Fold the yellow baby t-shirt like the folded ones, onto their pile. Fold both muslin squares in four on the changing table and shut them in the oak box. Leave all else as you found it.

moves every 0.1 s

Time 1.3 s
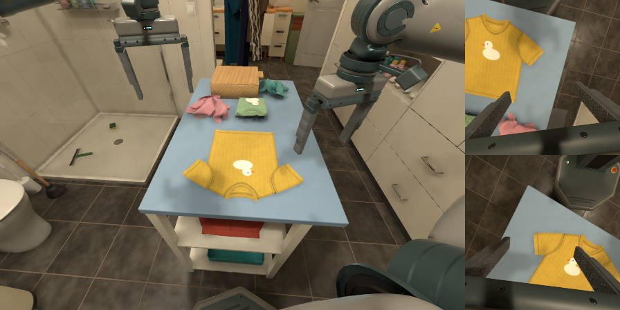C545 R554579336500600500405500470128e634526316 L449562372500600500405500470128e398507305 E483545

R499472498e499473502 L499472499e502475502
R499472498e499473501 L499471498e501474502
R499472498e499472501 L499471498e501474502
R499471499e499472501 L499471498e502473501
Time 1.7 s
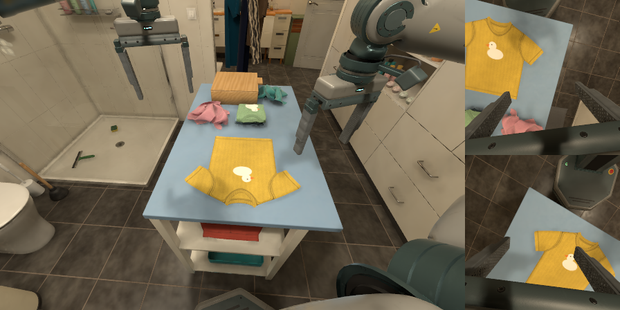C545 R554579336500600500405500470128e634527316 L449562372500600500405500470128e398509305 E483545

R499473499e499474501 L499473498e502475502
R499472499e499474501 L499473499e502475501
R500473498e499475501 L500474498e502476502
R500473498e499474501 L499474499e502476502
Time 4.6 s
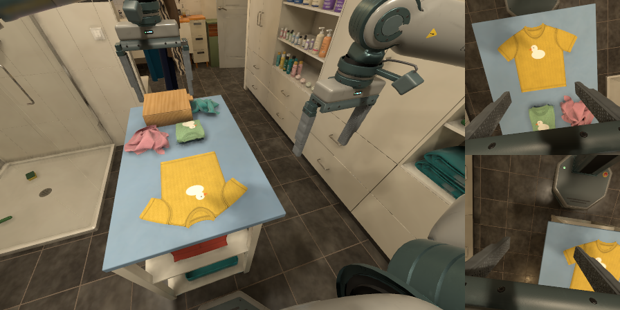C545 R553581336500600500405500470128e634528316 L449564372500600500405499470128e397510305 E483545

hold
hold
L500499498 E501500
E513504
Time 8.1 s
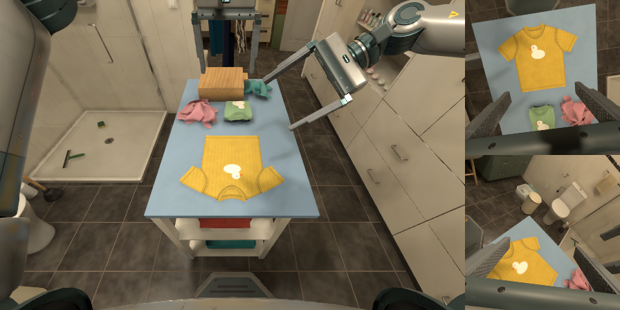C550 R522566350416554492464455582128e640520295 L492562380500600500400500499128e424508331 E500550

R477490598481542520500e481502526
R484498603478544519500e478504529
R479507597471544520500e472510536
R470519587464543522500e467521543
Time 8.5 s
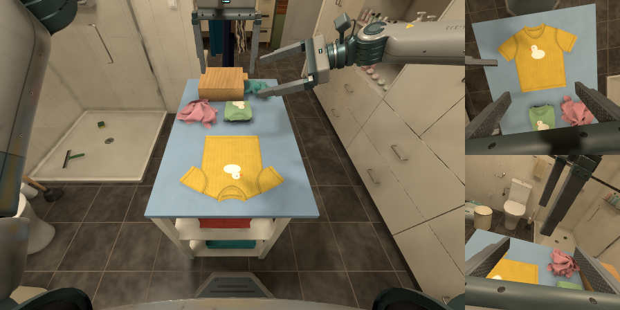C550 R515566384410537523517480597128e632521304 L492562380500600500400500499128e424508331 E500550

R463533577458542524500e463529546
R464546570455542524500e461536546
R470554560454541524500e463541541
R476558548454540523500
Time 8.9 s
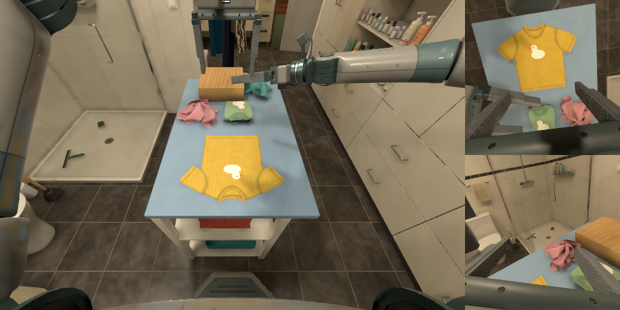C550 R504581407418532547557538573128e620530319 L493562380500600500400500499128e424508331 E500550

R480564535453539523500
R483572523452538521500e468548527
R491570516455537516500e472540521
R505557513462534509500e474523517
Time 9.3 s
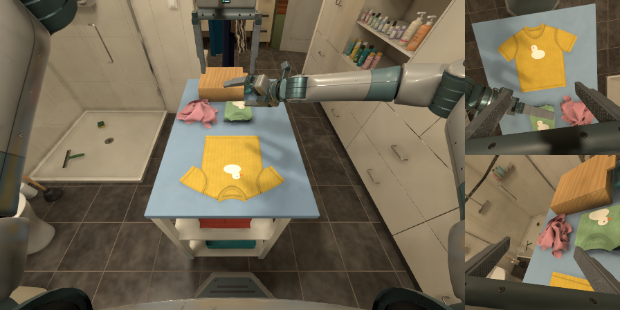C550 R499604417434545559563576513128e610544328 L493562380500600500400500499128e424508331 E500550

R517541509468531501500e479507512
R524533502471528497500e482494509
R524530492471525494500e483492508
R522529482471522494500e481491509
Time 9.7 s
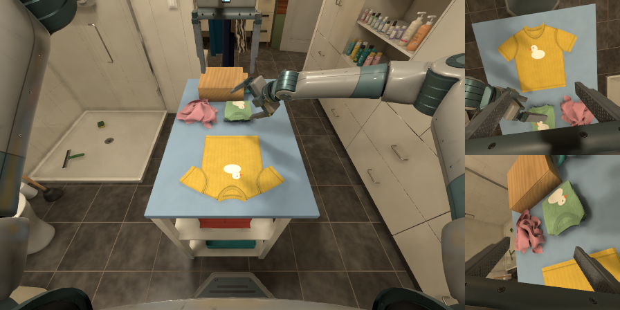C550 R507617418455568558561571465128e604545331 L493562380500600500400500499128e424508331 E500550

R519528474471520493500e482492508
R521522475473520493500e483492507
R528511483476523494500e486495506
R535501492479526494500e489500505
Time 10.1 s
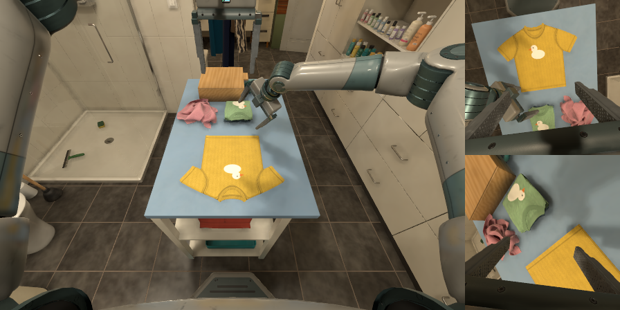C550 R516623411473586543552550431128e600542332 L493562380500600500400500499128e424508331 E500550

R537496493481526495500e492502504
R535494491482525495500e492504504
R531493488483523496500e492502504
R526492485483521496500e491502504
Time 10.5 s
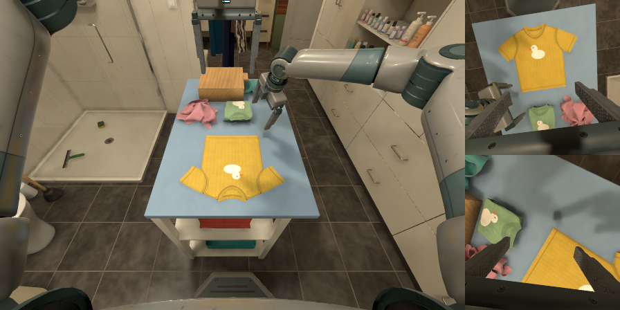C550 R526622409487594531534533412128e598542333 L493562380500600500400500499128e424508331 E500550

R522491483484519496500e492502503
R519490482486516497500e492501504
R516490482487514497500e493501503
R513489483488513497500e492500503
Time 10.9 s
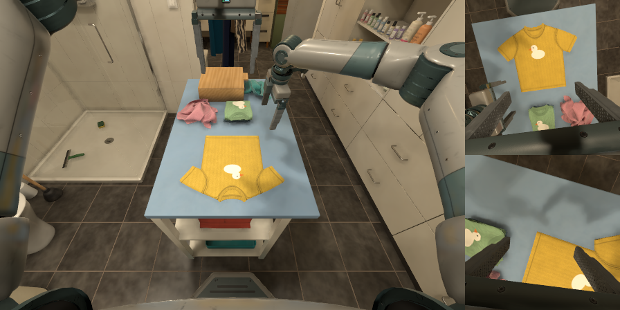C550 R534619403496599514514514402128e597542333 L493562380500600500400500499128e424508331 E500550

R511490484489511497500e491502504
R509491486491509498500e493501503
R507492488493507498500e494503503
R505493490494506499500
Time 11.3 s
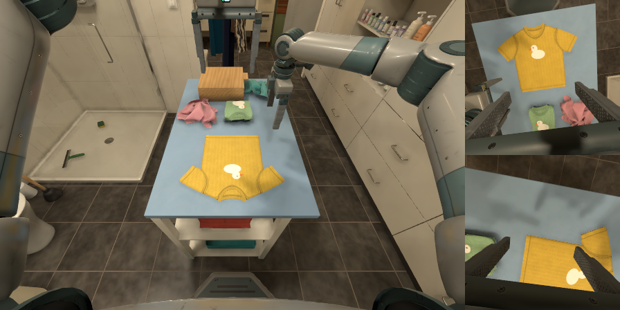C550 R537616398499600503503503400128e596541334 L493562380500600500400500499128e424508331 E500550

R504495492496504499500
R502497494
R501498497499501500500
hold
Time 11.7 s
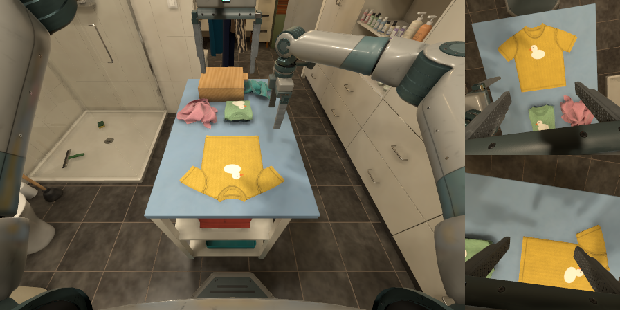C550 R538615397500600500500500400128e596542334 L493562380500600500400500499128e424508331 E500550

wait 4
R499498498
R499498497
hold
hold
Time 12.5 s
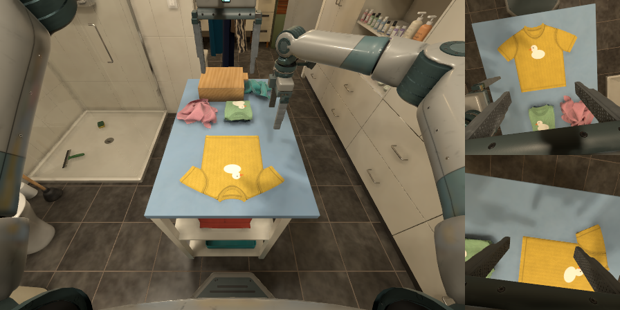C550 R538615397500600500500500400128e596542334 L493562380500600500400500499128e424508331 E500550

hold
R497502500500500499494 L495511502500507500494
R495507501500500499487 L491523506500513500487
R493511502 L488534509500519500500
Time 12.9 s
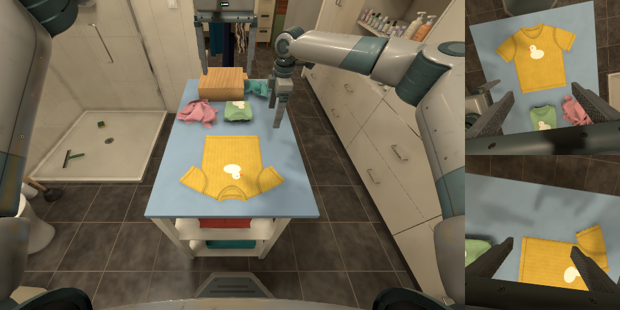C550 R538616397500600500500500400115e595542335 L492563381500600500400500503115e423510332 E500550

R493512503500500500494 L487536511500520500494
R494512503 L487536510500521500500
R494511502500500500493 L487535509500520500493e490524506
R494511502 L487536509500520500500e492523506
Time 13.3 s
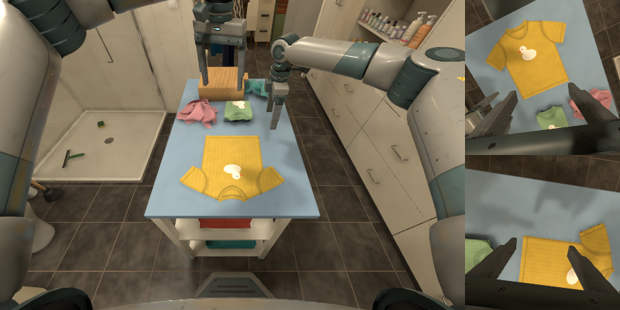C550 R536621398500600500500500400102e593545335 L488577385500600499404500529102e419518334 E500550

R494510502500500500494 L487535510501520500494
R494511502 L487536510501521500500
R494512502500500500493 L488536510500521500493
R494512502 L487536509500520500500
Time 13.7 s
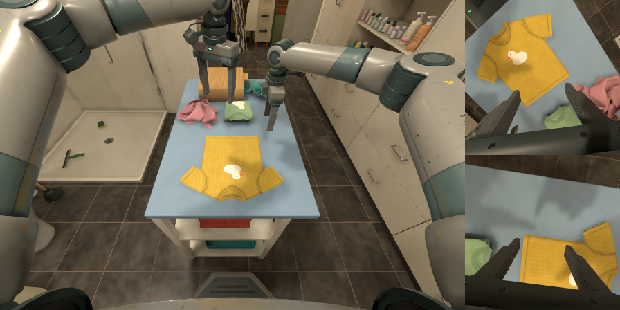C550 R534625399500600499500499400089e591547336 L483590389500600500414500552089e416526336 E500550

R494511503501500500494 L487536509500520500494
R494511503 L487535509501520500500
R494511502501500500493 L487535509501520500493e497524504
R494511502 L488535510500520500500e498521502
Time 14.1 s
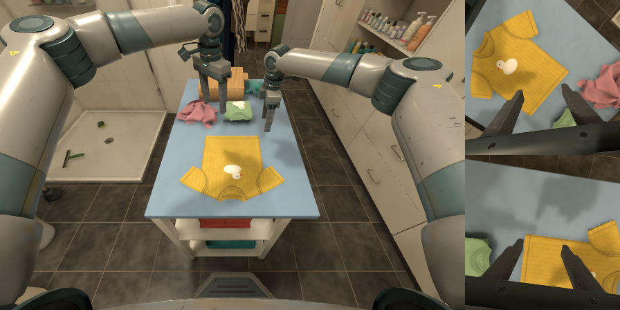C550 R532629400500600500500500400076e588550337 L479603392500600500429500570076e414534337 E500550

R494511502500500500494 L488535510500520500494
R494511502 L488536510500521500500
R494511502500500500493 L488536510500521500493
R494511502 L487536510501520500500
